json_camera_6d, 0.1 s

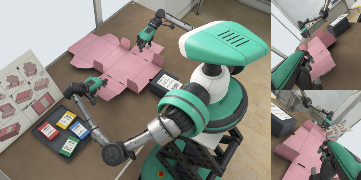R 51 -226 1525, -19 75 63, -57 44 -69, 29, tips 15 17 107, 16 78 107, 6 44 74, -10 40 66, -21 39 59. L -175 9 1347, 14 40 91, -59 77 -25, 29, tips 15 -17 106, 16 -78 108, 6 -44 75, -10 -40 66, -21 -39 60. Base. Camera 1164, 3 -59 -80
{"right": {"position": [0.051, -0.226, 1.525], "rotation": [0.796, 0.497, -0.345, -0.574, 0.438, -0.692], "gripper": 0.029, "thumb": [0.015, 0.017, 0.107], "index": [0.016, 0.078, 0.107], "middle": [0.006, 0.044, 0.074], "ring": [-0.010, 0.040, 0.066], "little": [-0.021, 0.039, 0.059]}, "left": {"position": [-0.175, 0.009, 1.347], "rotation": [0.794, 0.504, -0.339, -0.592, 0.767, -0.245], "gripper": 0.029, "thumb": [0.015, -0.017, 0.106], "index": [0.016, -0.078, 0.108], "middle": [0.006, -0.044, 0.075], "ring": [-0.010, -0.040, 0.066], "little": [-0.021, -0.039, 0.060]}, "base": [0.000, 0.000, 0.000]}

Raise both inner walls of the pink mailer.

{"right": {"position": [0.042, -0.213, 1.519], "rotation": [0.796, 0.497, -0.345, -0.573, 0.435, -0.694], "gripper": 0.029, "thumb": [0.016, 0.017, 0.106], "index": [0.016, 0.078, 0.108], "middle": [0.006, 0.044, 0.074], "ring": [-0.010, 0.040, 0.066], "little": [-0.022, 0.039, 0.059]}, "left": {"position": [-0.165, 0.000, 1.357], "rotation": [0.794, 0.504, -0.339, -0.592, 0.768, -0.245], "gripper": 0.030, "thumb": [0.016, -0.015, 0.106], "index": [0.016, -0.078, 0.107], "middle": [0.006, -0.043, 0.074], "ring": [-0.010, -0.041, 0.066], "little": [-0.021, -0.040, 0.060]}, "base": [0.000, 0.000, 0.000]}
